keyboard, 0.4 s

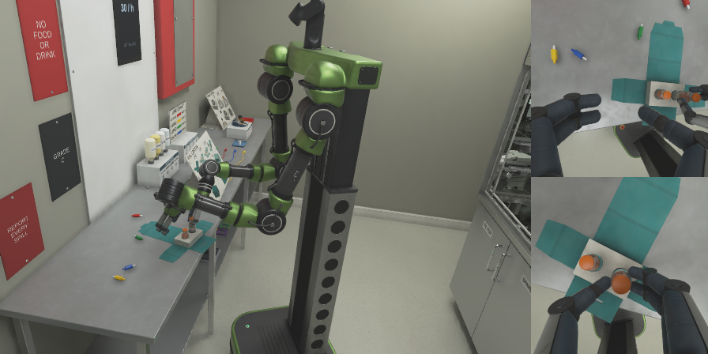R -247 857 1381, -31 95 -7, -19 1 98, 23, tips 0 -19 145, 12 20 147, -12 20 146. L -302 772 1201, -28 94 20, 36 -9 93, 45, tips 0 32 129, 12 -30 131, -12 -30 131. Base. Camera 1780, 3 41 91, 100 -7 0

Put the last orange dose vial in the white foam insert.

R> f5 s1 x15
